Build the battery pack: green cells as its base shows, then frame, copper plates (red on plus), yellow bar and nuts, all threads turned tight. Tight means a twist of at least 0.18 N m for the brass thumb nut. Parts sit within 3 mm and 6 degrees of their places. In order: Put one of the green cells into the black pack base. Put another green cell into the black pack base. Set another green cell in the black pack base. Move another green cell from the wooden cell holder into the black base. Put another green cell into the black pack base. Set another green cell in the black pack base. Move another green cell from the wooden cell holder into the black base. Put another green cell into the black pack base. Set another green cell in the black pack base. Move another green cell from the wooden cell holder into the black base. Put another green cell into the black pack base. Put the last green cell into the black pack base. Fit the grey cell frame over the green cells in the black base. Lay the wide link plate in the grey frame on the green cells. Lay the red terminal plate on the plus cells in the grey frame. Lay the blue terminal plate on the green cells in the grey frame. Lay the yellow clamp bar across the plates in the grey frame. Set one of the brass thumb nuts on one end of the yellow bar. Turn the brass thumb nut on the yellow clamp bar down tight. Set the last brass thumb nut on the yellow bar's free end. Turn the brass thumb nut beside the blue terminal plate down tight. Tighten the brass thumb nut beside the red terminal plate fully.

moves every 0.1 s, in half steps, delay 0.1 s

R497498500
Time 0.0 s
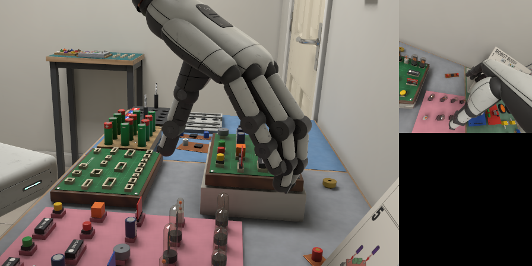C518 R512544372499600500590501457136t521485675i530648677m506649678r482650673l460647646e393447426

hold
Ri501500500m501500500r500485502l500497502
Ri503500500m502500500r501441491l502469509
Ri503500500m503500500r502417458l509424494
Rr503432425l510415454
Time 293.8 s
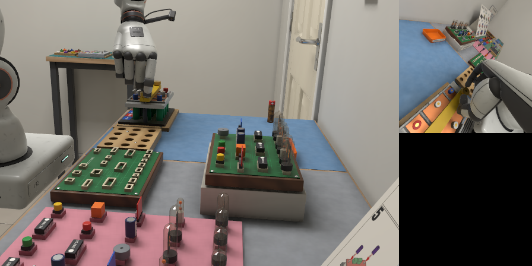C518 R469561522500600500522500403015t525542655i525592657m509563592r486560581l469558574e391456484

R499474501500490500500m500500508l501499505
R500454508500478500500i500501500m500501506r500499504l501500504
R502452527500456500500r500500503l501500502
R505466547500438500500r500500503l500500503
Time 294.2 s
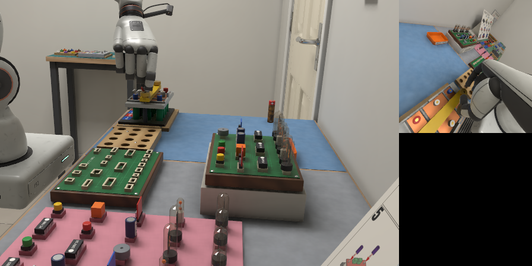C518 R469556523500600500531500405015t525541655i524593656m509562604r486557590l469556581e388456481

R505484558500430500500r500500503
R507494565501426499500r500500502l501500502
R505498566503426500500
R505498566503426500500
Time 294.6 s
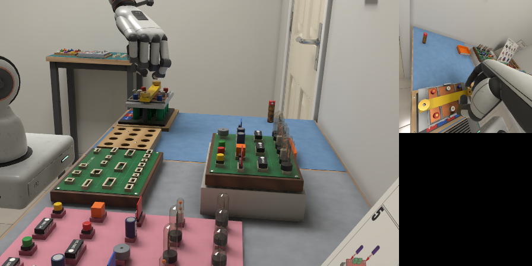C518 R470551535500600499573499432016t525540655i525593656m509562605r486557593l469556584e384456475

R505500566504426499500
R505500566504428499500
R505500566504428499500
R505502564504430499500
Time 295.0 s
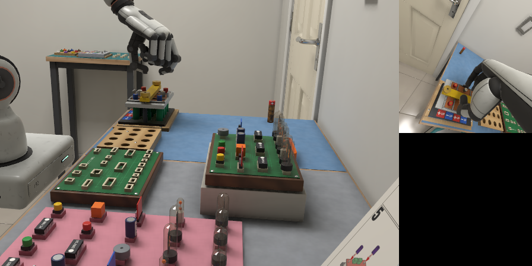C518 R472551550500600498598500480016t525540655i525593656m509562605r486557593l470556585e381456471

R503516542504456499500
R502528518504484499500
R500524506
R500510500
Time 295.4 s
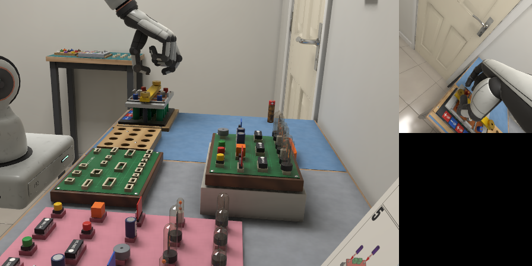C518 R473555560500600499599500515016t525540655i525593656m509562605r486557593l470556585e382456473

R500502497
R500500497501500501500
R501500499
hold
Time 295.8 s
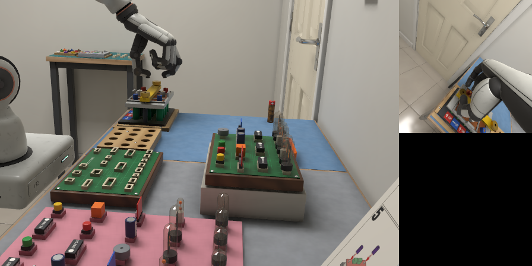C518 R473556560500600500599500515016t525540655i525593656m509562605r486557593l470556585e382456473

hold
hold
R499508499500516500500t500501500i500499500
R499518501501530499500t500505499i500496499m500500498r500500498l500500498
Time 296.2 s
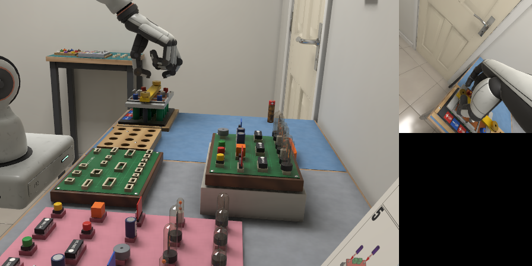C518 R473557560500600500599500510015t525541655i525593656m509562605r486557593l470556585e383456474

R499522501500536500500t500501500i500499500m500500501r500500501l500499500
R500518500500532500500t500504498i501495498m500500498r500500498l500500498
R500510497500520500500t500499501i500499501m500500502r500500501l500500501
Rt500501500i500498500m500501500l501500500
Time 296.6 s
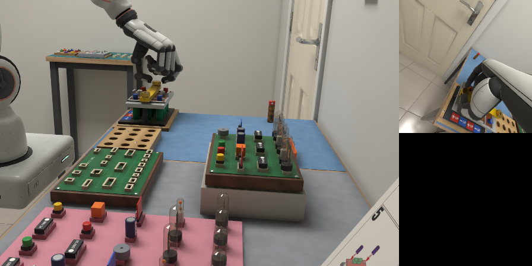C518 R473561561500600500599500489010t525544653i525590655m509562604r486557592l470555583e386456479

Rt500499501i500501501m500500502l500500501
Ri500501500
Rm500500501
Rt500499500
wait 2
Rt500505500i500495500
R501500499
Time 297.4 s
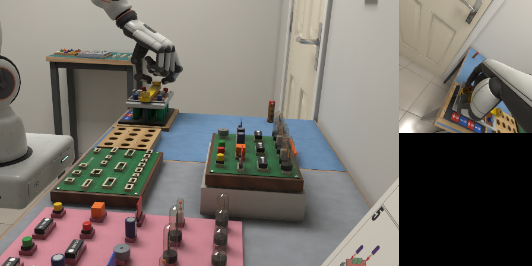C518 R473561560500600500599500488012t524543654i525591657m509562605r486557593l469555584e387456479

Ri500495500
Rt500502499i500497498
Rt501510495i502490494m500500496r500500497l501501497
Rt502517492i503483491m500499495r500500496l501501496
Rt502519491i503482491m500500495r500500496
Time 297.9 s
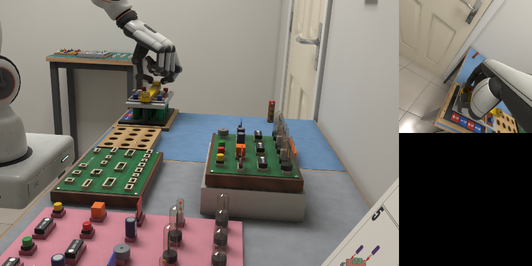C518 R473561560500600500599500488007t524546654i525587656m509562604r486557593l470556584e387456480

Rt502518492i503483492m500500495r500500496l501501496
Rt502514494i503487494m500500495r500500496
Rt501509496i501491496m500500496r500501496l501501497
R500498497500510500500i501492497m500500496r500501496l500501497
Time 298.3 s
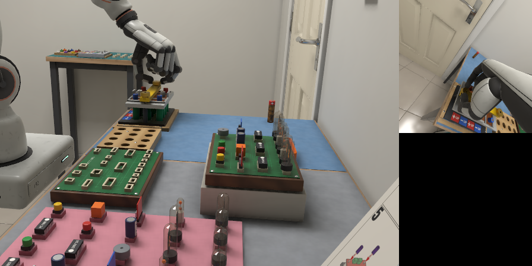C518 R473561560500600500599500488007t524546654i525587656m509561597r486557587l470557578e387456480

R500500500500528500500m500500496r499501496l500501497
R500500500500540500500m500500496r499501496l500501497
R500500497500540500500t503510496i502491497m500501497r499501497l500501497
R500500497500530500500t504512495i502489496m500502498r500502498
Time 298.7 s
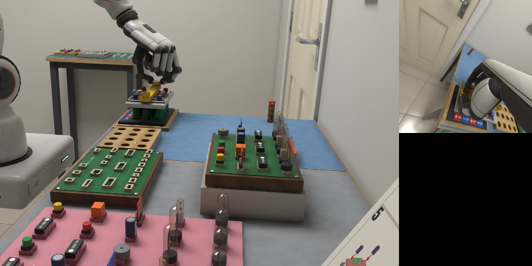C518 R473561560500600500596500471006t522546654i525587656m509561592r486558582l469559575e389456484

R500500497500516500500t504514494i502488495m500502498r500502498
Rt505516492i502486493l500500499
Rt505518491i502485492r499502499
Rt506520490i503483491
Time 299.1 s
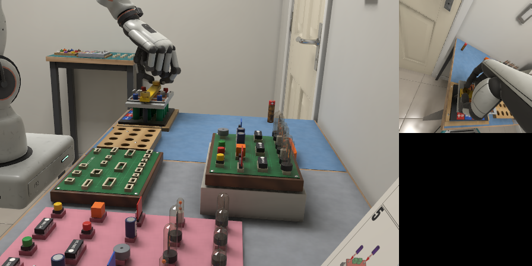C518 R473561560500600501591500458007t522546654i525586656m509564589r486560580l469559572e391456487

R499500499500506500500
R499500499500520500500
R499500499500528500500
R499500499500528500500
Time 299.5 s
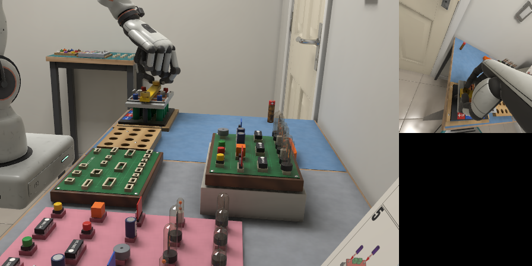C518 R473561560500600500588500452007t522546654i525586656m509564589r485561579l469559572e392456489

R499500499499520501500
hold
R500500497500504500500
hold
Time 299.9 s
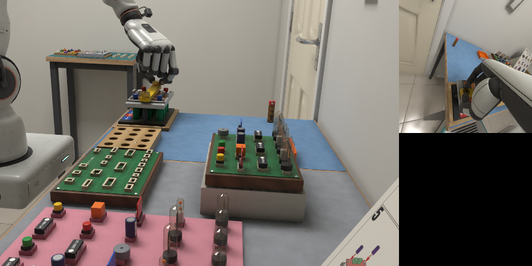C518 R473561560500600500580500440007t521547654i525586656m509564589r485561579l469559572e395457493

hold
R499500499500514500500
R499500499500526500500t508521490i503483492
R499500499500528500500
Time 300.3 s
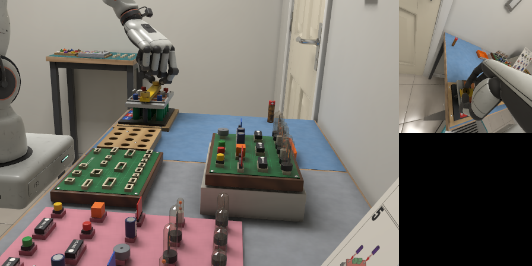C518 R473561560500600500578500437007t521547654i525586656m509564589r485561579l469559572e395457494

R499500499500526500500
R500500497500516500500
hold
hold
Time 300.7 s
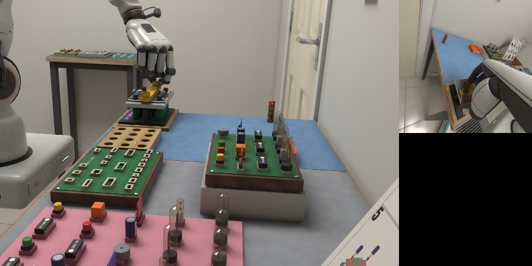C518 R473561560500600500566500425007t521547654i525586656m509564589r485561579l469559572e398459498

R500500497500522500500
R500500497500540500500
R500500500500542500500
R501500499501538501500
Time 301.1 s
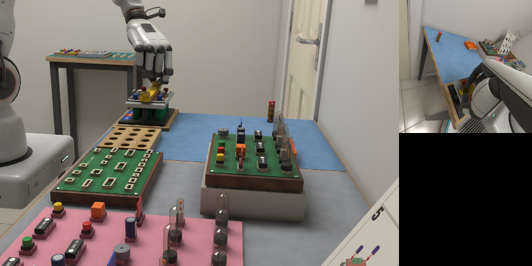C518 R473561560501600500555500417007t522546655i525586656m509564589r485561579l469559572e400460502

R501500499501524501500t509521489i503484492
hold
hold
R501500499500520500500
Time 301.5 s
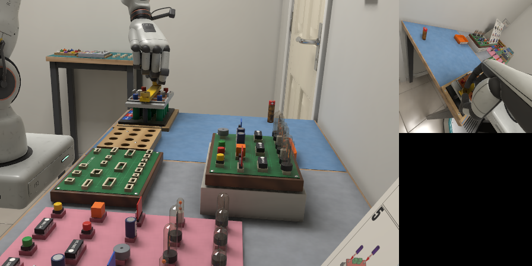C518 R473561560500600500539500408007t522547654i525586656m509564589r485561579l469559572e403462506

R501500499500538500500
R501500499500544500500
R501500499501540501500
R501500499501524501500
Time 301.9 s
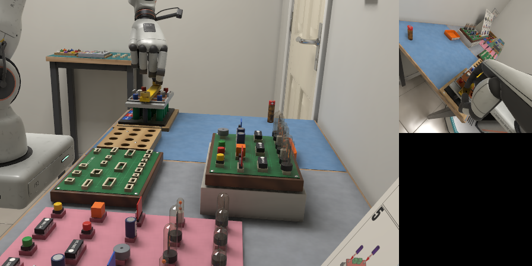C518 R473561560501600500519500402007t522547654i525586656m509564589r485561579l469559572e407464510

hold
hold
R500500497500514500500
R500500497500526500500
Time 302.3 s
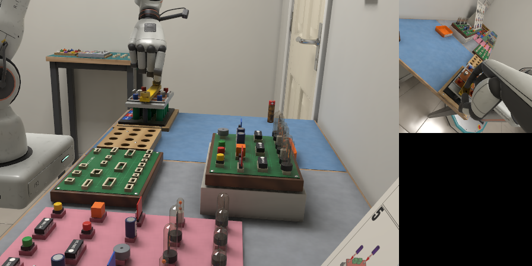C518 R473561560500600500509500400007t522547654i525586656m509564589r485561579l469559572e409465511

R500500497500530500500
R500500497501526501500
R501500499501516501500
hold
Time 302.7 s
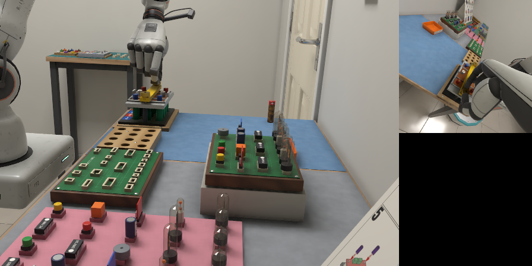C518 R473561560500600500491500400007t522547654i525586656m509564589r485561579l469559572e412467514

hold
R500500497500514500500t510521490
R500500497500524500500
R500500497500524500500
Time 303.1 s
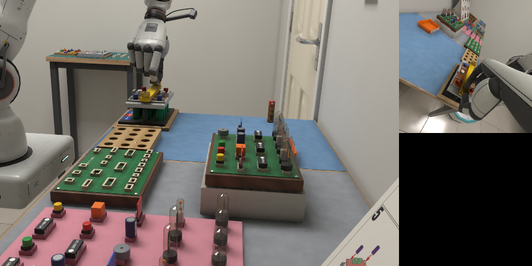C518 R473560561500600500485500401007t522547654i525586657m509564589r485561579l469559572e413468514

R500500497500522500500
R503502497501514501500
R503502497501506501500
hold
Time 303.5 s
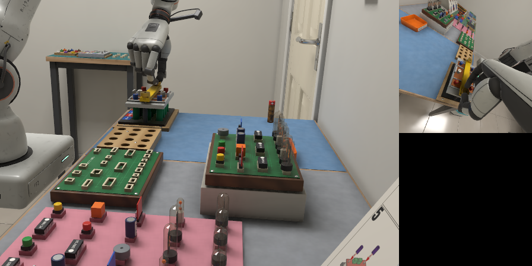C518 R473560561500600500472500404007t524547654i525586657m509564589r485561579l469559572e415469515

hold
R500500497500520500500
R500502497500540500500
R500502497500544500500
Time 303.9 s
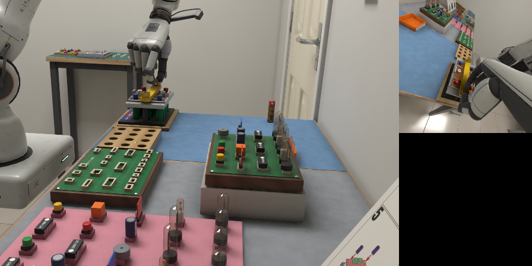C518 R473560561500600500466500406007t524547654i525586657m509564589r485561579l469559572e416469516

R500502497501538501500
R501502496501524501500
hold
R500502497
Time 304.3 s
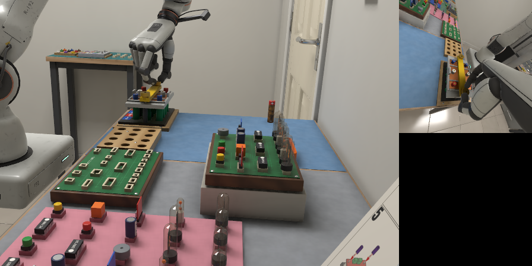C518 R473560561500600500444500417007t523547654i525586657m509564589r485561579l469559572e420471516

hold
R500502497500504500500
R500502497500514500500
R500502497500522500500
R500502497500524500500
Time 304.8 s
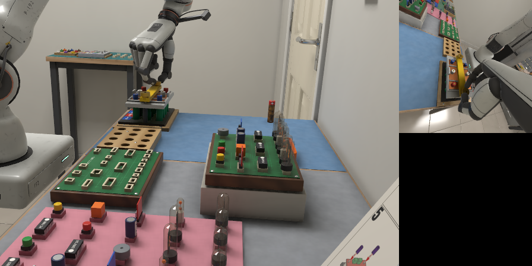C518 R473560561500600499441500419007t524547654i525586657m509564589r485561579l469559572e421472516

R500502497501524501500
R500502497503516500500
hold
hold
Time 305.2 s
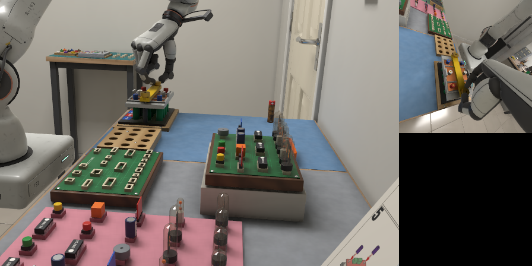C518 R473560561500600500430500428007t523547654i525586657m509564589r485561579l469559572e422472515

R500502497500514500500
R500502497500524500500
R500502497500526500500t510521489
R500502497501524501500
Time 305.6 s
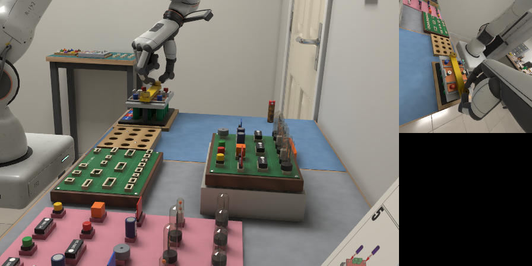C518 R473560561500600500425500434007t523547654i525586657m509564589r485561579l469559572e423472515

R500502497501516501500
hold
hold
R500502497501514499500
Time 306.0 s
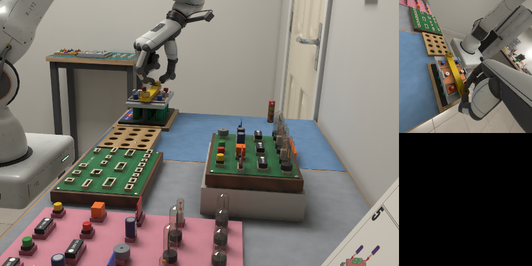C518 R473560561500600500419500441007t523547654i525586657m509564589r485561579l469559572e424473515

R500502497501524499500
R500502497500526500500
R500502497500524500500
hold
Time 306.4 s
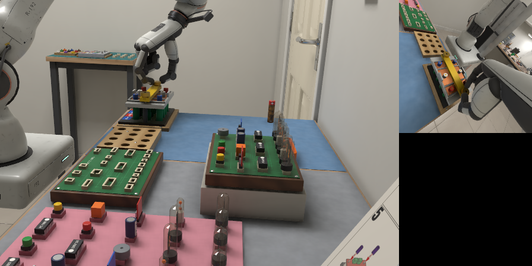C518 R473560561500600499412500453007t524547654i525586657m509564589r485561579l469559572e425473513

R500500497503508500500
hold
R500502497
R500502497500504500500
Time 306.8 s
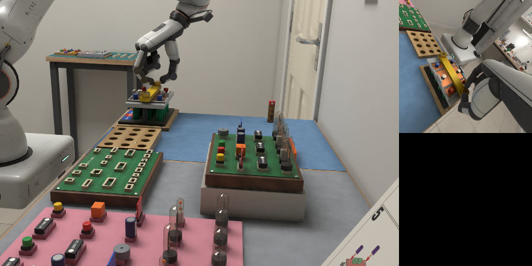C518 R473560561500600500410500457007t524547654i525586657m509564589r485561579l469559572e425472513

R500502497500514500500
R500502497500522500500
R500502497501526499500
R499502499501524499500t511521490
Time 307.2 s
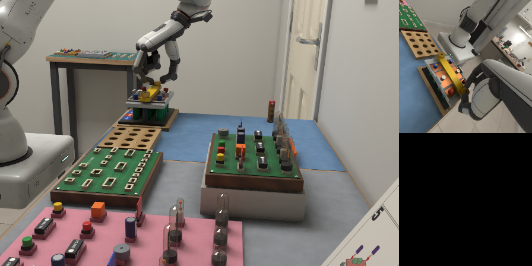C518 R473560561500600499407499463007t523547654i526587657m509564589r485561579l469559572e426472512

R499502499501516501500
hold
R497502500501504499500
hold
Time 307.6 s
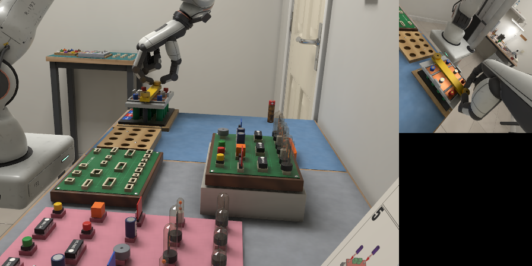C518 R473560560499600500404499473008t523547654i526587657m509564589r485561579l469559572e426472511

hold
Rt509516493i502487494
R499500501t503506498i500495498
Rt500499500i500501500
R497500503t499498500
Rt500497500i500502500
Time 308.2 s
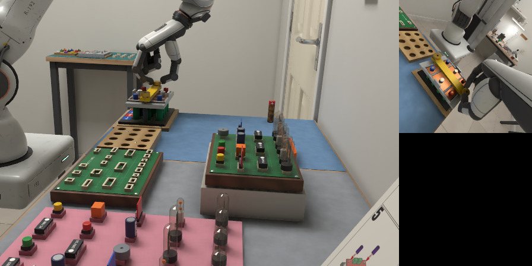C518 R473560561500600500404500474008t524546654i526587657m509564589r485561579l469559572e426472511

Rt499497500i499503500
Rt499497500i499504500
Rt500498500i500502500
Ri500501500m500498507r500500504l500499502
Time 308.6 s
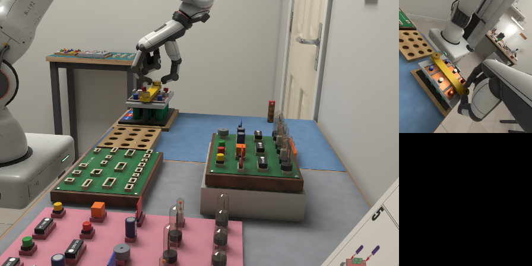C518 R473561561500600500403500474014t523542654i525591657m509564589r485561579l469559572e426472511

Rt501500500m500497510r500497508l501497508
R499500499500498500500t501501500i500499499m500498511r500498505l501498505
R500500497500488500500m500500508r500497508l501498508
R500500497500474500500m500501506r500498506l501499506
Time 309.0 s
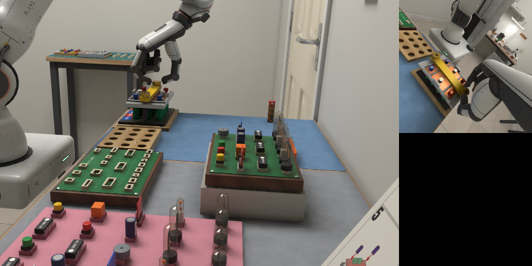C518 R473561561500600500404500474013t524542654i525591657m509561599r485559586l469557578e426472511

R497498497500458500500i499500500r501498505
R497498497500444500500r500500503l501500502
R497500497499440499500r500500502
R499500499497442500500m500500501
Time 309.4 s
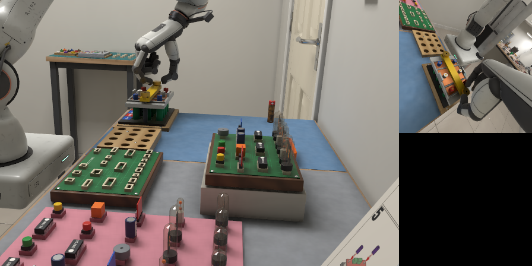C518 R473561561500600501416500446012t524543654i525591656m509562605r486557592l470555584e424472514

R499498499497452500500
R499498499499466499500
R499500499499482499500
hold
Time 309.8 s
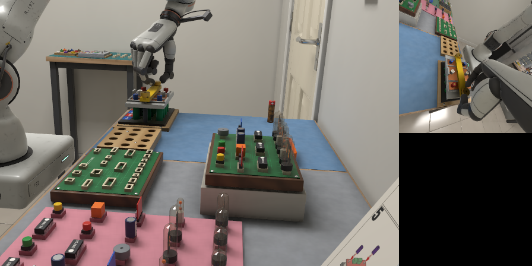C518 R473561561500600501440500420012t524543654i524591656m509561605r486557594l470556584e421472516

hold
R497498497500500500500
hold
R499498499
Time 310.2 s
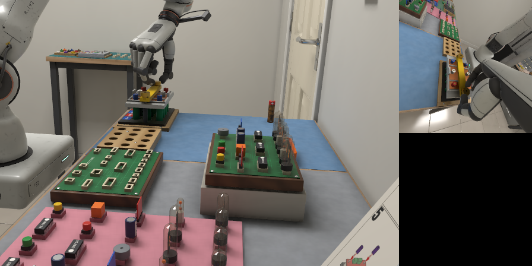C518 R473561561500600500442500419012t524543654i524591656m509561605r486557594l470556584e420472516

Rt500502500i500498500
Rt500504500i500495500
R497498497
Rt500499500i501495500
Rt501502499i501497499
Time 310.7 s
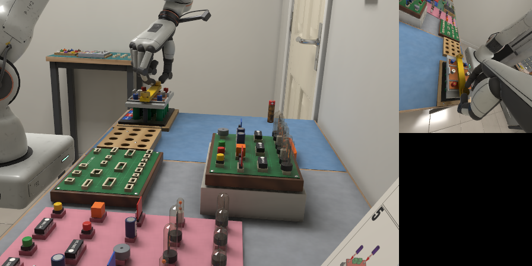C518 R473561561500600500442500419009t524545655i525588657m509561605r486557594l470556584e420471516

Rt501511496i502490495m500500496r500501497l500501497
Rt502519492i503484491m500499495r500500496l501500496
Rt502520491i503483491r500500496l501501496
Rm500500495r500500496l501501496
Rt501515494i502487494m500500495r500500496
